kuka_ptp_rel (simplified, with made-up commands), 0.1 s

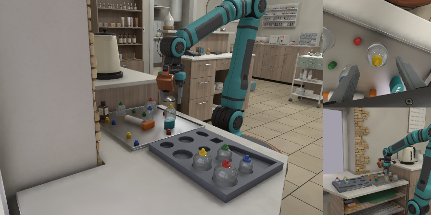R joints -15 -15 130 0 65 -33, 459 103 812, 0 0 -100, -74 67 0, 65. Camera 903 1016 1096, -38 -87 -30, -92 40 2

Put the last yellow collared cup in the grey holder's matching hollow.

PTP_REL {A1 0.09, A2 0.45, A3 0.87, A4 0.00, A5 -1.31, A6 -0.09}
